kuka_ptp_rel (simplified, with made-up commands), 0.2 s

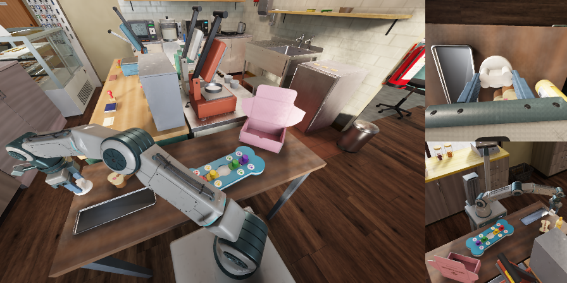R joints -39 53 26 54 -21 76 -35, 491 511 105, 0 0 -100, 100 8 1, 54. Torso joints 586. Base. Camera -1 119 638, 66 -28 -69, -39 -92 0

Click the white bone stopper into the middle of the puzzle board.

PTP_REL {A1 4.40, A2 -7.84, A3 -0.20, A4 13.27, A5 1.98, A6 -5.48, A7 3.97}
GRIP(43.7)
